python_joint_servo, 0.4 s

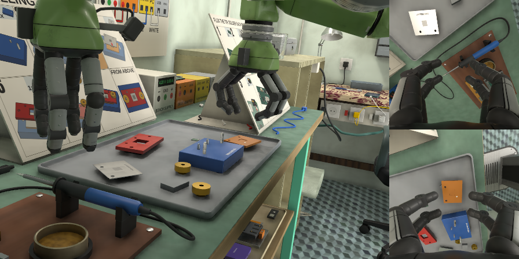R joints -10 -24 55 71 134 128 -23, 432 -133 67, 0 0 -100, -97 23 0, 53, tips 18 -36 136, 18 33 132, -18 33 132, -18 -33 132. L joints 8 7 36 62 130 134 85, 541 267 97, 0 1 -100, -80 59 1, 53, tips 18 37 147, 18 -32 147, -18 -32 147, -18 32 147. Torso joints 802. Base. Camera 232 619 222, 37 -90 -24, -91 -40 8
right.servo_j([-0.182, -0.410, 0.957, 1.240, 2.339, 2.241, -0.394])
right.gripper.move(0.053)
right.move_thumb(0.018, -0.036, 0.136)
right.move_index(0.018, 0.033, 0.132)
right.move_middle(-0.018, 0.033, 0.132)
right.move_ring(-0.018, -0.033, 0.132)
left.servo_j([0.147, 0.120, 0.632, 1.089, 2.269, 2.336, 1.492])
left.gripper.move(0.053)
left.move_thumb(0.018, 0.037, 0.147)
left.move_index(0.018, -0.032, 0.147)
left.move_middle(-0.018, -0.032, 0.147)
left.move_ring(-0.018, 0.032, 0.147)
torso.move(0.802)
base.move(0.000, 0.000, 0.000)

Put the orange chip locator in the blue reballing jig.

right.servo_j([-0.181, -0.412, 0.956, 1.242, 2.340, 2.241, -0.393])
right.gripper.move(0.047)
right.move_thumb(0.018, -0.033, 0.136)
right.move_index(0.018, 0.031, 0.132)
right.move_middle(-0.018, 0.031, 0.132)
right.move_ring(-0.018, -0.031, 0.132)
left.servo_j([0.015, 0.104, 0.633, 1.037, 2.355, 2.211, 0.967])
left.gripper.move(0.042)
left.move_thumb(0.018, 0.030, 0.146)
left.move_index(0.018, -0.025, 0.146)
left.move_middle(-0.018, -0.025, 0.146)
left.move_ring(-0.018, 0.025, 0.146)
